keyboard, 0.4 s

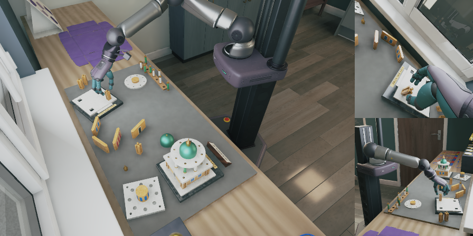R -329 705 848, -1 100 -2, -67 -2 -74, 33, tips 15 23 124, 24 71 125, 6 71 125, -10 41 60, -22 40 54. Base. Camera 798, 0 73 69, 100 1 0

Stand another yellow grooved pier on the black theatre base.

> d30 r23 s51 q3 ring 0 -1 3 little 0 0 2
